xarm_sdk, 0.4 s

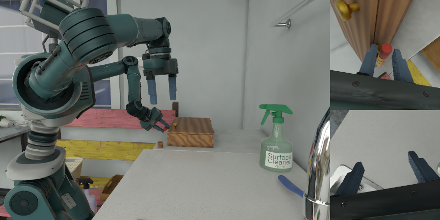R 387 -261 1163, 7 -1 -100, 82 57 5, 80. L 490 148 970, 76 31 -57, -65 27 -71, 28. Base. Camera 218 -947 1236, 24 96 -15, 97 -24 0
right.set_servo_cartesian([386.9, -261.3, 1163.5, 176.9, 2.9, 124.4])
right.set_gripper_position(621)
left.set_servo_cartesian([489.7, 148.5, 969.9, -128.8, 24.0, -85.7])
left.set_gripper_position(214)
base.move(0.0, 0.0, 0.0)

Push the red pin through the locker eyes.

right.set_servo_cartesian([386.7, -261.4, 1163.5, 176.9, 2.9, 124.4])
left.set_servo_cartesian([467.9, 143.6, 1017.5, -133.3, 23.7, -88.5])
left.set_gripper_position(540)
